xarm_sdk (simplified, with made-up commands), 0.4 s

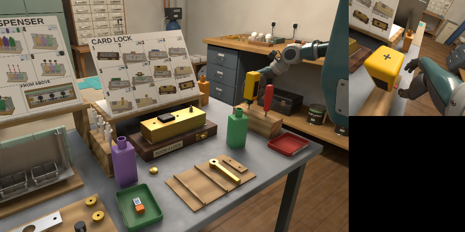R 598 -295 912, -3 35 -94, 100 7 -1, 58, tips 15 10 124, 24 83 125, 6 84 125, -10 41 65, -21 39 59. Camera -85 472 1288, 78 -44 -44, -50 -87 -1
arm.set_servo_cartesian([598.0, -295.3, 912.2, -179.5, -20.7, 94.0])
arm.set_gripper_position(514)
arm.move_thumb(15.1, 10.4, 124.2)
arm.move_index(24.0, 83.2, 125.5)
arm.move_middle(6.1, 83.6, 125.3)
arm.move_ring(-9.6, 40.7, 65.4)
arm.move_little(-21.4, 38.9, 59.3)

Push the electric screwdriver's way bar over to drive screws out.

arm.set_servo_cartesian([601.0, -291.3, 913.7, -179.4, -20.6, 94.0])
arm.set_gripper_position(519)
arm.move_thumb(15.3, 9.8, 124.2)
arm.move_index(24.0, 83.4, 125.5)
arm.move_middle(6.1, 83.7, 125.3)
arm.move_ring(-9.6, 40.7, 64.9)
arm.move_little(-20.7, 38.9, 59.1)
